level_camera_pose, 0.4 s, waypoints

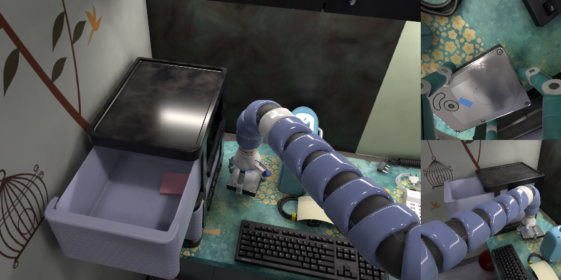R 125 990 844, 0 100 0, -99 0 -14, 102, tips 0 -65 147, 43 25 148, -53 33 147. Camera 1060, 1 69 73, 100 -1 0
R531747461500600500401500486102t500500500i500500500m500500500

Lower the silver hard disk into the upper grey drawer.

R531740461500600500401500485089t499512501i500499500m512476499
